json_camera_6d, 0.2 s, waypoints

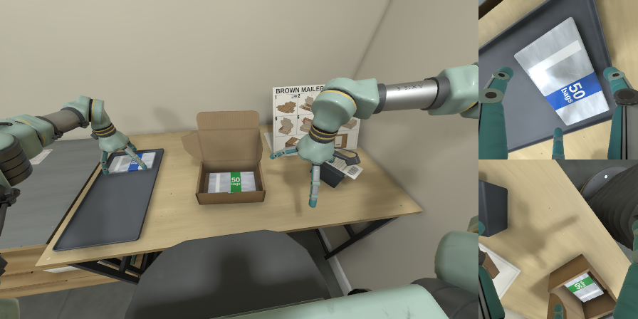R 202 46 503, 0 70 72, -91 29 -29, 142, tips 0 -109 127, 96 55 128, -95 55 129. L -470 10 677, 0 70 71, -18 -70 69, 142, tips 0 84 146, 72 -42 146, -72 -42 146. Base. Camera 531, 0 -70 -72
{"right": {"position": [0.202, 0.046, 0.503], "rotation": [0.410, 0.656, -0.634, -0.912, 0.294, -0.286], "gripper": 0.142, "thumb": [0.000, -0.109, 0.127], "index": [0.096, 0.055, 0.128], "middle": [-0.095, 0.055, 0.129]}, "left": {"position": [-0.470, 0.010, 0.677], "rotation": [-0.984, 0.128, -0.120, -0.176, -0.702, 0.690], "gripper": 0.142, "thumb": [0.000, 0.084, 0.146], "index": [0.072, -0.042, 0.146], "middle": [-0.072, -0.042, 0.146]}, "base": [0.000, 0.000, 0.000]}

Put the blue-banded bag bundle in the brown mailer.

{"right": {"position": [0.202, 0.046, 0.503], "rotation": [0.410, 0.656, -0.633, -0.912, 0.293, -0.287], "gripper": 0.142, "thumb": [0.000, -0.110, 0.127], "index": [0.096, 0.055, 0.128], "middle": [-0.096, 0.055, 0.128]}, "left": {"position": [-0.470, 0.022, 0.691], "rotation": [-0.986, 0.124, -0.112, -0.167, -0.708, 0.686], "gripper": 0.142, "thumb": [0.000, 0.084, 0.145], "index": [0.073, -0.042, 0.146], "middle": [-0.073, -0.042, 0.146]}, "base": [0.000, 0.000, 0.000]}
